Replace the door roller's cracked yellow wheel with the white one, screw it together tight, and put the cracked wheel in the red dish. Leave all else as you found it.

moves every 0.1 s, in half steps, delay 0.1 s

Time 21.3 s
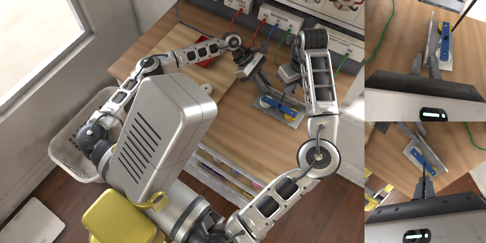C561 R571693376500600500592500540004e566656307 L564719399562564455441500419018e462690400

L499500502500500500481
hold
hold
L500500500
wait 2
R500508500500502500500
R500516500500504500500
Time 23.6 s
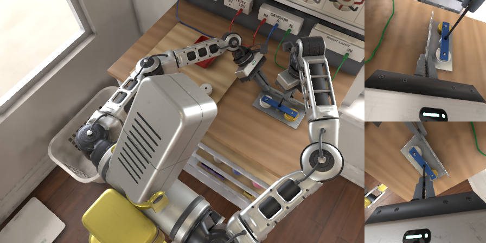C561 R572699376500600500585500552004e568659306 L563719399562565455441500419005e462690400

R507502508502402501500
R506502510502394501500
R503502511500394500500
R500502512500394500500
R498502512500394500500
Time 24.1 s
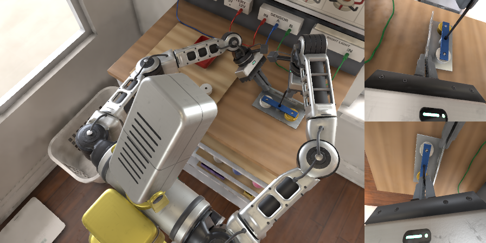C561 R573699379500600500514500599004e567661309 L563719399562565455441500419005e462690400

R496502511500394500500
R494502510500394500500
R492502509502394501500
R492502507502394501500
R490502506500394500500
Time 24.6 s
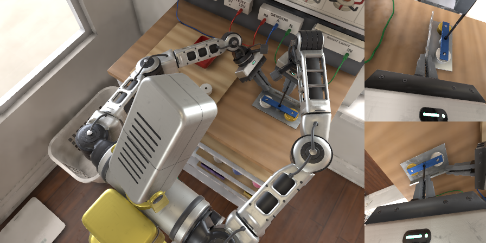C561 R572699381500600499424500565004e565663312 L563719399562565455441500419005e462690400

R489502503500394500500
R490502501502394501500
R489502499502394501500
R489502499500394500500
R490502497500394500500
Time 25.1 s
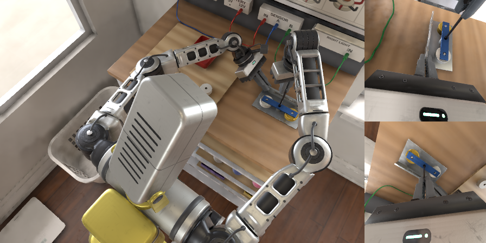C561 R569699382500600500404500471004e565664313 L563719399562565455441500419005e462690400

R492502493502394501500
R493502492502394501500
R496502491502396501500
R497502489499396502500
R500502488499394502500
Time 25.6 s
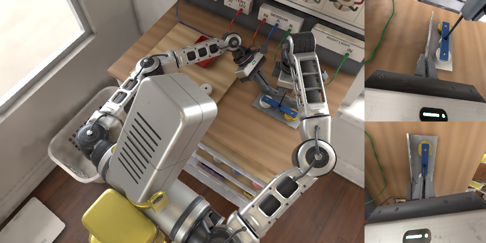C561 R567699380500600500473501404004e567665311 L563719399562565455441500419005e462690400

R502502488500394500500
R504502489500394500500e508496491
R508502491500394500500e504486489
R509502491500396500500e505490491
R510502494500400500500
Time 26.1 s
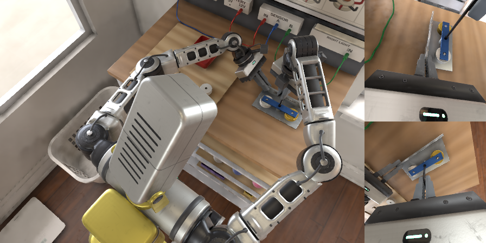C561 R567699377499600500567501426004e569664307 L563719399562565455441500419005e462690400

R509502496501416498500
R507500499501440498500
R504498500500468500500
R502492501
R502486501
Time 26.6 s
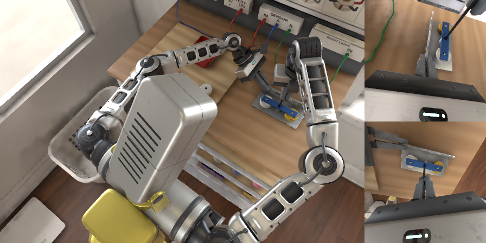C561 R569699376499600500598501483004e570665307 L563719399562565455441500419005e462690400

R500482500501504498500
R497490501501522498500
R494496503500546500500
R491498504500576500500
R490498506500596500500
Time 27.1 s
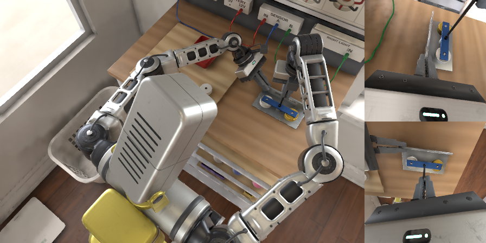C561 R569696376500600500594500466004e569663307 L563719399562565455441500419005e462690400

R492498507500604500500
R494498510500608500500
R496498511500608500500
R496496511500608500500
R500496512500608500500
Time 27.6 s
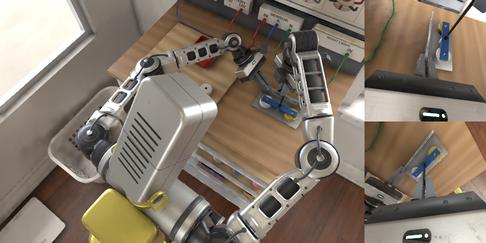C561 R567696378500600500525500403004e567662309 L563719399562565455441500419005e462690400

R503498511500606500500
R504498509502606501500e491488509
R506496510502608501500
R509496509501608498500
R509498508498608499500
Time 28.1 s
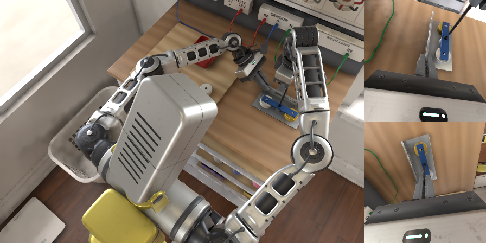C561 R568695381500600500431500428004e564659312 L563719399562565455441500419005e462690400

R511498504500608500500
R511498501500606500500
R513496498500606500500
R511496497500608500500
R510498494500608500500
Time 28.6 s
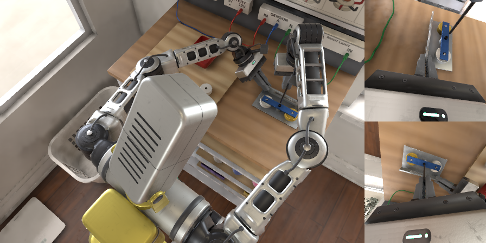C561 R571694382500600500402500521004e562658313 L563719399562565455441500419005e462690400

R508498493500608500500
R508496491500608500500
R506496490500608500500
R504498489500606500500
R501498489498606499500e501486487
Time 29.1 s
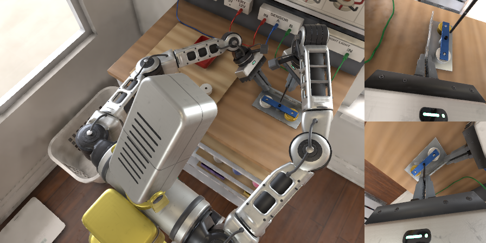C561 R573693380500600500468500595004e563657311 L563719399562565455441500419005e462690400

R497498489500608500500
R497496489500604500500
R498498492499586502500
R496498495499562502500
R497498496500532500500
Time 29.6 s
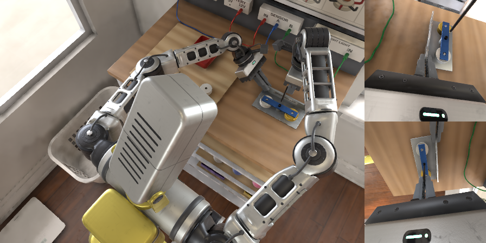C561 R573693377500600500558500582004e564654308 L563719399562565455441500419005e462690400

R498500499500510500500
hold
hold
R501508498500500500500
R501514498
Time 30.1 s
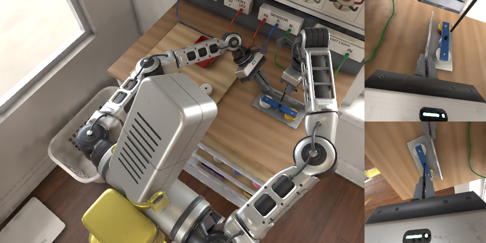C561 R572693377500600500569500572004e564654307 L563719399562565455441500419005e462690400

R501520498500502500500
R501520498
R501518498
R500514500
R500510500
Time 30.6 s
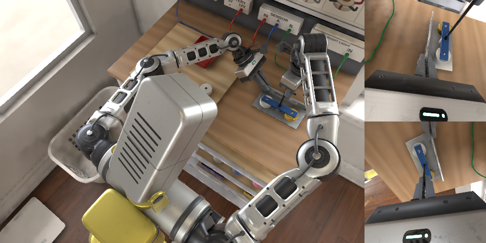C561 R572698377500600500570500572004e566655306 L563719399562565455441500419005e462690400

R500508500
R500506500
hold
hold
R502502501500478500500
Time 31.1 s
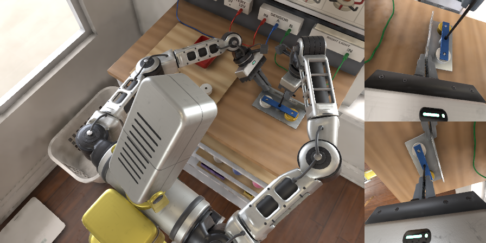C561 R572699377500600500570500572004e567656306 L563719399562565455441500419005e462690400

R504502505500452500500
R505502507500424500500
R503502511500404500500
R502502513500394500500
R500502512500392500500
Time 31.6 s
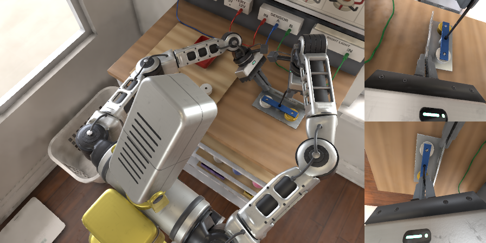C561 R573699378500600500514500599004e566658308 L563719399562565455441500419005e462690400

R498502512500392500500
R496502511500392500500
R492502509503392499500
R491502509502392501500
R489502508500392500500
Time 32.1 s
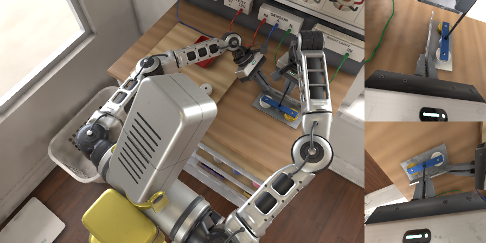C561 R572699381500600500423500564004e565660311 L563719399562565455441500419005e462690400

R488502505500392500500
R487502502500392500500
R488502500500392500500
R489502499500392500500
R490502494499392502500
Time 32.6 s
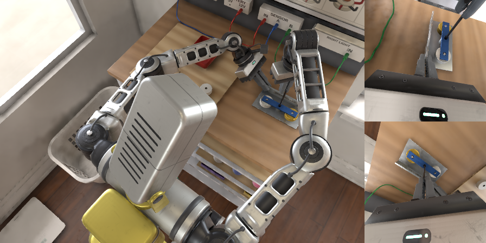C561 R569699382501600500405501469004e564661312 L563719399562565455441500419005e462690400

R491502492500392500500e508498491
R491502491500392500500
R494502490499392502500
R497502489499394502500
R500502488500394500500
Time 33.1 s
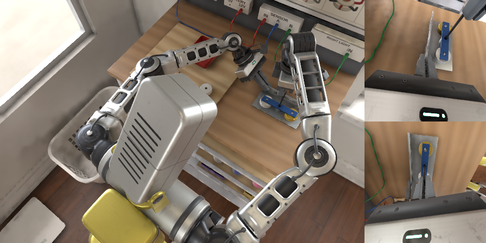C561 R567699380500600500477500403004e566662310 L563719399562565455441500419005e462690400

R502502488500394500500
R504502489500392500500
R506502490498392499500
R509502491498394499500
R510502494500398500500
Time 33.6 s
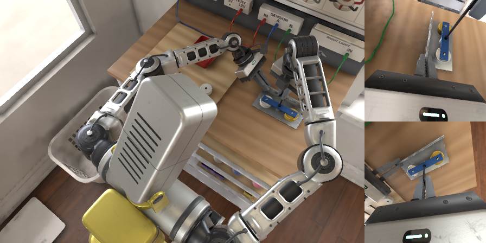C561 R568699377500600500571500429004e569664307 L563719399562565455441500419005e462690400

R509502496500416500500
R506502497500438500500
R504498500500468500500
R502492501500490500500
R500486500
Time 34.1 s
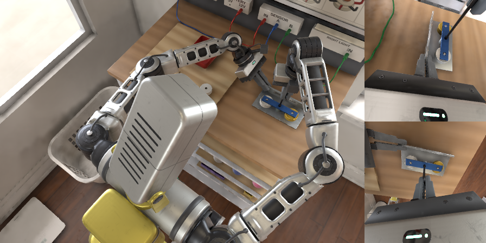C561 R569699376499600500598501479004e570665307 L563719399562565455441500419005e462690400

R498484499501504498500
R497490501501522498500
R496496503500546500500
R493498505500576500500
R490498506500596500500e493486505
